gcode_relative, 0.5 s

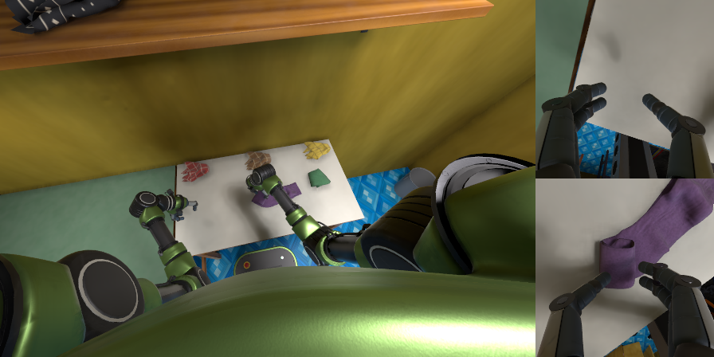R 453 -44 67, -11 -17 -98, -54 -82 20, 38, tips 0 -28 146, 12 27 146, -12 27 147. L 408 320 106, -1 0 -100, 36 -93 0, 50, tips 0 34 145, 12 -33 146, -12 -33 146. Base. Head -11 63. Camera 95 -11 945, 45 -9 -89, -19 -98 0

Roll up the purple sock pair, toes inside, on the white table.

T1 G91 G1 X2.2 Y3.7 Z0.2 A-0.6 B0.5 C0.1 S37.9
T2 G91 G1 X-0.1 Y0.3 Z-0.1 A0.0 B0.0 C0.0 S50.4
